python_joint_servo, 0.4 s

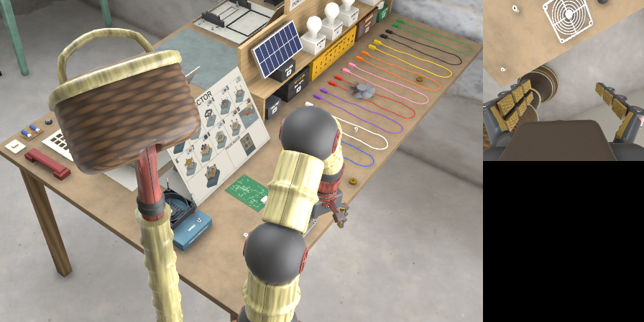R joints 30 6 38 102 -1 33 -47, 439 -238 956, -1 0 -100, 29 -96 0, 132. Torso joints 278. Base. Camera -593 157 2323, 70 -12 -70, -17 -99 0
arm.servo_j([0.525, 0.113, 0.668, 1.788, -0.010, 0.572, -0.812])
arm.gripper.move(0.132)
torso.move(0.278)
base.move(0.000, 0.000, 0.000)

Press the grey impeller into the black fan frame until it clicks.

arm.servo_j([0.526, 0.113, 0.668, 1.789, -0.007, 0.571, -0.815])
base.move(0.010, -0.078, 0.251)
